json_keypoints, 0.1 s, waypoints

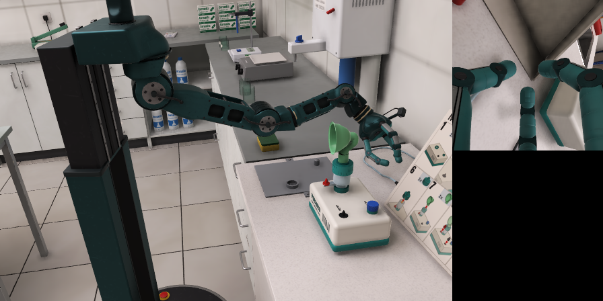R 744 45 89, 33 -83 -46, -72 -53 44, 30, tips 0 -24 152, 20 11 152, -20 12 152. Base. Camera 418 -1030 682, -13 88 -46, 99 11 -7
{"arm": {"points": [704.5, 144.0, 143.3, 762.2, 58.2, 77.5, 726.1, 31.4, 99.8], "thumb": [0.0, -23.6, 152.0], "index": [19.9, 11.5, 152.2], "middle": [-20.4, 11.8, 152.5]}, "base": [0.0, 0.0, 0.000]}

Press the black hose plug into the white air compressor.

{"arm": {"points": [705.2, 143.8, 114.9, 762.4, 57.6, 49.2, 726.7, 31.1, 71.6], "index": [20.0, 11.9, 152.6], "middle": [-19.8, 11.5, 153.1]}, "base": [0.9, 0.0, 0.000]}
